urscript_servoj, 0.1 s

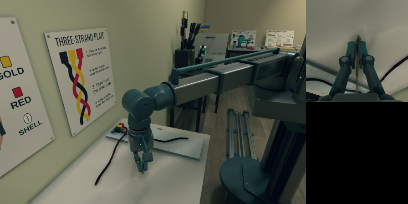R joints -56 90 182 182 0 -91 106, 512 681 834, 0 -1 -100, 77 64 0, 5. Torso joints 567. Base. Camera 314 1060 1271, 34 -83 -43, -93 -37 -2
servoj([-0.9753, 1.5763, 0.182, 0.182, -0.0015, -1.5817, 1.8569])
rq_move(242)
set_torso([0.567])
set_base([0.000, 0.000, 0.0000])

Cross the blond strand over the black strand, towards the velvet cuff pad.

servoj([-0.9665, 1.5427, 0.199, 0.199, -0.0042, -1.5405, 1.9842])
rq_move(255)
set_base([0.000, 0.000, 0.0001])
